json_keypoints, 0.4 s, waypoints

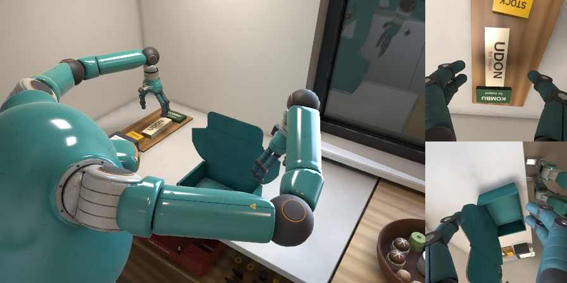R 496 -225 230, -3 26 -97, -100 1 4, 94, tips 0 -58 146, 12 53 147, -12 54 147. L 515 457 114, -1 1 -100, -34 94 1, 96, tips 0 59 146, 12 -54 147, -12 -54 147. Base. Camera -120 -719 847, 52 64 -56, 78 -63 1
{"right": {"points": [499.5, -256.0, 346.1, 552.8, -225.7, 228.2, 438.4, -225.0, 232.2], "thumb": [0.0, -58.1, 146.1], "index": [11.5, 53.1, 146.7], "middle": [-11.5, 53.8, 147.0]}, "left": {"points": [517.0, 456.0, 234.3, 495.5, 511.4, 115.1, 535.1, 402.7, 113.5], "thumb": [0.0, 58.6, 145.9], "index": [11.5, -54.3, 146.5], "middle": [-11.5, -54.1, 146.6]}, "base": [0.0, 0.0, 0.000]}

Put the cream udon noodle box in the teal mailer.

{"right": {"points": [499.5, -255.9, 346.2, 539.2, -225.5, 228.8, 452.1, -224.9, 231.8], "thumb": [0.0, -47.1, 146.1], "index": [11.5, 34.1, 146.7], "middle": [-11.5, 36.4, 146.9]}, "left": {"points": [521.2, 456.9, 208.0, 503.7, 501.8, 88.6, 535.7, 414.1, 87.4], "thumb": [0.0, 46.9, 145.9], "index": [11.5, -42.8, 146.5], "middle": [-11.5, -42.6, 146.6]}, "base": [-0.1, -0.2, 0.000]}
